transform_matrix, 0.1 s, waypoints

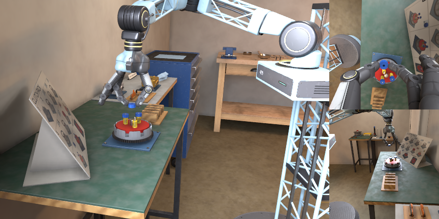R 701 134 1051, 2 0 -100, 99 -15 2, 21, tips 0 -24 176, 30 100 174, 0 21 177, -30 106 171. Base. Camera 664 1191 1353, -7 -95 -30, -100 6 3
matrix: 0.153 0.988 0.021 0.701 0.988 -0.153 0.001 0.134 0.004 0.021 -1.000 1.051; gripper: 0.021; thumb: 0.000 -0.024 0.176; index: 0.030 0.100 0.174; middle: 0.000 0.021 0.177; ring: -0.030 0.106 0.171
base: 0.000 0.000 0.000

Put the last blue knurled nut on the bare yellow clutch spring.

matrix: -0.296 0.955 0.015 0.697 0.955 0.296 0.000 0.064 -0.005 0.015 -1.000 1.041; gripper: 0.006; thumb: 0.000 -0.020 0.174; index: 0.030 0.102 0.173; middle: 0.000 0.015 0.176; ring: -0.030 0.112 0.168
